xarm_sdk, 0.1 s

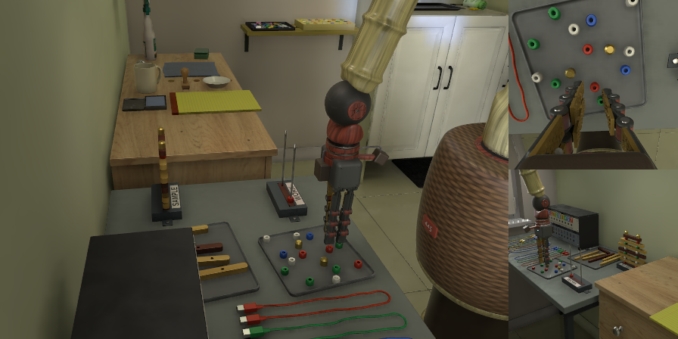R 449 41 844, -1 0 -100, 7 -100 0, 26. Base. Camera 735 781 1384, -14 -88 -46, -99 14 3
arm.set_servo_cartesian([448.8, 41.5, 843.7, 179.8, 0.7, 3.7])
arm.set_gripper_position(165)
base.move(0.0, 0.0, 0.0)

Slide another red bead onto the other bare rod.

arm.set_servo_cartesian([448.7, 41.1, 840.8, 179.9, 0.5, 3.7])
base.move(0.1, 0.0, 0.0)
